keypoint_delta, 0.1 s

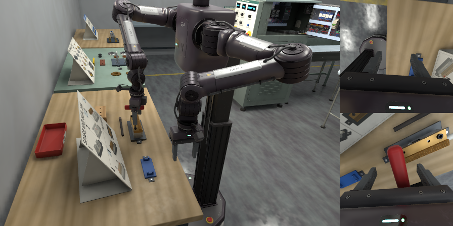R -135 598 1001, 0 100 0, 9 0 100, 90. L 78 558 671, 0 100 0, -97 0 -26, 64. Base. Camera 725, 2 49 87, 100 -4 0

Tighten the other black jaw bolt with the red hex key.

R500500498 L501501499500499499499499500 B500500500
